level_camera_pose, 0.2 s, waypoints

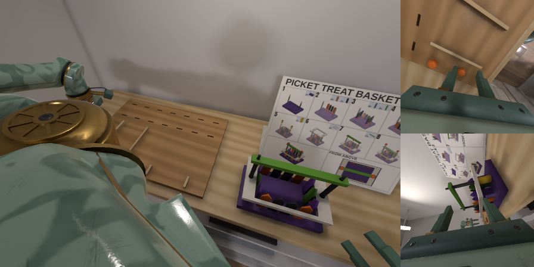R 349 440 85, -30 0 95, 0 100 -1, 70. L -380 455 463, 0 100 -2, -7 -2 -100, 42. Base. Head 54 47. Camera 1370, 0 73 69, 100 0 0
R587610271470500595500600499070 L405614366500600498493498400042 B500500500 E500500

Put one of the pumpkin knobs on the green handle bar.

L399618369499600499493499400042
